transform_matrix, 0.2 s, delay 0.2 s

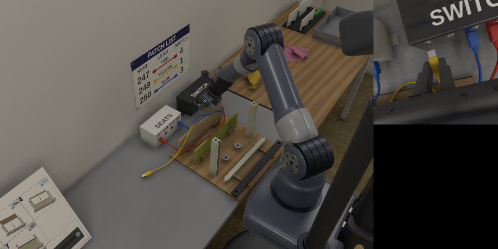R 586 -241 68, 43 -1 -90, -3 -100 0, 14. Base. Camera -64 772 1135, 42 -58 -70, -81 -59 0
matrix: 0.904 -0.029 0.426 0.586 -0.026 -1.000 -0.012 -0.241 0.426 0.000 -0.905 0.068; gripper: 0.014
base: 0.000 0.000 0.000

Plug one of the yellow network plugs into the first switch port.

matrix: 0.896 -0.029 0.443 0.586 -0.028 -1.000 -0.009 -0.240 0.443 -0.004 -0.897 0.060; gripper: 0.000
